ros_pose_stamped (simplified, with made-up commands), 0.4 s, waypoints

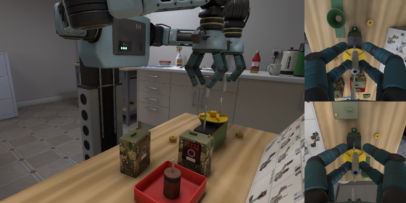R 499 -89 229, -1 0 -100, -100 1 1, 25, tips 19 -21 131, 19 21 131, -19 14 130, -19 -14 130. L 504 95 226, 0 0 -100, 100 0 0, 25, tips 18 21 131, 19 -21 131, -19 -13 130, -19 14 130. Base. Camera 693 -576 298, -60 76 -25, 78 62 2
right_pose: {position: {x: 0.4991, y: -0.0887, z: 0.2286}, orientation: {x: 0.705, y: -0.709, z: -0.005, w: 0.005}}
right_gripper: {position: 0.0252}
right_thumb: {thumb_x: 0.0188, thumb_y: -0.0205, thumb_z: 0.1310}
right_index: {index_x: 0.0186, index_y: 0.0208, index_z: 0.1311}
right_middle: {middle_x: -0.0186, middle_y: 0.0142, middle_z: 0.1296}
right_ring: {ring_x: -0.0186, ring_y: -0.0137, ring_z: 0.1296}
left_pose: {position: {x: 0.5043, y: 0.0945, z: 0.2260}, orientation: {x: -0.709, y: -0.706, z: -0.001, w: 0.000}}
left_gripper: {position: 0.0254}
left_thumb: {thumb_x: 0.0185, thumb_y: 0.0205, thumb_z: 0.1312}
left_index: {index_x: 0.0186, index_y: -0.0210, index_z: 0.1307}
left_middle: {middle_x: -0.0186, middle_y: -0.0134, middle_z: 0.1298}
left_ring: {ring_x: -0.0186, ring_y: 0.0138, ring_z: 0.1296}
base: {forward: 0.0000, left: 0.0000, turn_left: 0.000}

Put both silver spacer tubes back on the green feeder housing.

right_pose: {position: {x: 0.5025, y: -0.0869, z: 0.1960}, orientation: {x: 0.705, y: -0.709, z: -0.001, w: 0.000}}
right_gripper: {position: 0.0255}
right_thumb: {thumb_x: 0.0188, thumb_y: -0.0207, thumb_z: 0.1310}
right_index: {index_x: 0.0186, index_y: 0.0214, index_z: 0.1314}
right_middle: {middle_x: -0.0186, middle_y: 0.0070, middle_z: 0.1268}
right_ring: {ring_x: -0.0186, ring_y: -0.0064, ring_z: 0.1267}
left_pose: {position: {x: 0.5025, y: 0.0921, z: 0.1964}, orientation: {x: -0.709, y: -0.705, z: 0.000, w: -0.001}}
left_gripper: {position: 0.0258}
left_thumb: {thumb_x: 0.0185, thumb_y: 0.0207, thumb_z: 0.1313}
left_index: {index_x: 0.0186, index_y: -0.0209, index_z: 0.1316}
left_middle: {middle_x: -0.0186, middle_y: -0.0068, middle_z: 0.1272}
left_ring: {ring_x: -0.0186, ring_y: 0.0078, ring_z: 0.1276}
base: {forward: -0.0001, left: -0.0001, turn_left: 0.000}
